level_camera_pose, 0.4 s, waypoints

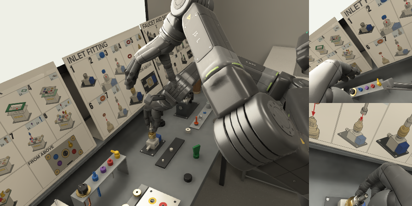R -46 547 749, -13 99 -10, -59 0 80, 4, tips 9 34 123, 17 60 125, 7 45 62, -10 43 56, -22 42 51. L -22 289 601, 0 100 0, 97 0 -23, 96, tips 15 12 123, 21 -106 124, 4 -106 125, -13 -107 122, -28 -104 102. Base. Camera 638, -3 51 86, 100 6 0
R488637437487599490441500580004t500500500i500500500m500500500r500500500l500500500 L494572400500600500597500477096t500500500i500500500m500500500r500500500l500500500 B500500500

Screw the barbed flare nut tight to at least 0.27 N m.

R489637437487599490441500581005t500499500i500501500 L495572400
